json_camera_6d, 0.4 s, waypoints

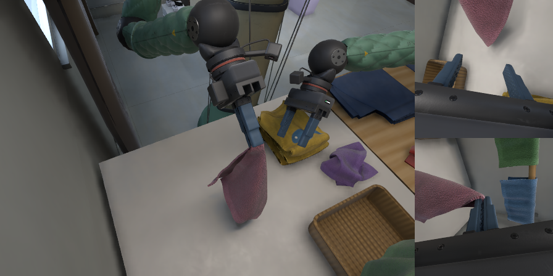R 82 2 415, 34 94 2, 24 -7 -97, 2. L 219 -2 618, -36 92 17, -36 -31 88, 70. Base. Camera 716, 2 -56 -83
{"right": {"position": [0.082, 0.002, 0.415], "rotation": [0.909, -0.337, 0.247, 0.238, -0.068, -0.969], "gripper": 0.002}, "left": {"position": [0.219, -0.002, 0.618], "rotation": [-0.864, -0.252, -0.436, -0.356, -0.307, 0.883], "gripper": 0.070}, "base": [0.000, 0.000, 0.000]}

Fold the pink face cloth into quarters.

{"right": {"position": [0.084, 0.001, 0.414], "rotation": [0.909, -0.338, 0.243, 0.235, -0.065, -0.970], "gripper": 0.000}, "left": {"position": [0.221, -0.004, 0.620], "rotation": [-0.868, -0.246, -0.431, -0.355, -0.300, 0.886], "gripper": 0.070}, "base": [0.000, 0.000, 0.000]}
